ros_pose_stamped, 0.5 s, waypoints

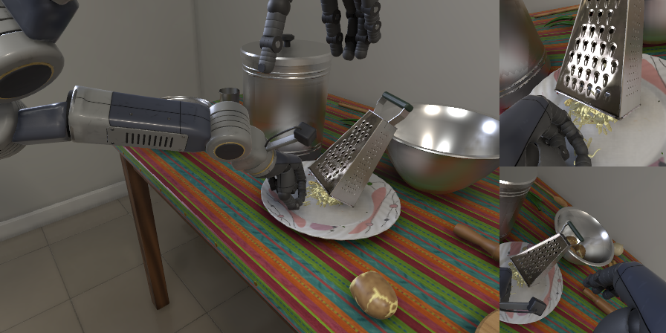R 565 -178 325, 0 0 -100, 100 0 0, 96, tips 15 -12 123, 21 106 124, 4 106 125, -13 107 122, -28 104 102. L 675 -88 18, 20 -32 -93, -86 -51 -1, 0, tips 18 -38 106, 19 -51 108, 7 -44 68, -10 -41 61, -21 -40 54. Camera 272 -449 408, 53 68 -50, 79 -62 -1
right_pose: {position: {x: 0.5650, y: -0.1778, z: 0.3255}, orientation: {x: -0.707, y: -0.707, z: 0.001, w: 0.001}}
right_gripper: {position: 0.0960}
right_thumb: {thumb_x: 0.0149, thumb_y: -0.0120, thumb_z: 0.1231}
right_index: {index_x: 0.0211, index_y: 0.1056, index_z: 0.1242}
right_middle: {middle_x: 0.0039, middle_y: 0.1063, middle_z: 0.1253}
right_ring: {ring_x: -0.0126, ring_y: 0.1067, ring_z: 0.1216}
right_little: {little_x: -0.0282, little_y: 0.1043, little_z: 0.1022}
left_pose: {position: {x: 0.6749, y: -0.0880, z: 0.0177}, orientation: {x: 0.852, y: -0.488, z: 0.168, w: 0.089}}
left_gripper: {position: 0.0000}
left_thumb: {thumb_x: 0.0178, thumb_y: -0.0381, thumb_z: 0.1060}
left_index: {index_x: 0.0192, index_y: -0.0510, index_z: 0.1081}
left_middle: {middle_x: 0.0066, middle_y: -0.0437, middle_z: 0.0680}
left_ring: {ring_x: -0.0103, ring_y: -0.0415, ring_z: 0.0608}
left_little: {little_x: -0.0213, little_y: -0.0400, little_z: 0.0544}

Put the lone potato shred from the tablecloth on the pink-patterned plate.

right_pose: {position: {x: 0.5652, y: -0.1779, z: 0.3260}, orientation: {x: -0.707, y: -0.707, z: 0.001, w: 0.001}}
left_pose: {position: {x: 0.6779, y: -0.0908, z: 0.0091}, orientation: {x: 0.851, y: -0.489, z: 0.171, w: 0.090}}
left_thumb: {thumb_x: 0.0179, thumb_y: -0.0386, thumb_z: 0.1064}
left_index: {index_x: 0.0198, index_y: -0.0481, index_z: 0.1059}
left_middle: {middle_x: 0.0065, middle_y: -0.0437, middle_z: 0.0683}
left_ring: {ring_x: -0.0105, ring_y: -0.0418, ring_z: 0.0609}
left_little: {little_x: -0.0209, little_y: -0.0400, little_z: 0.0543}
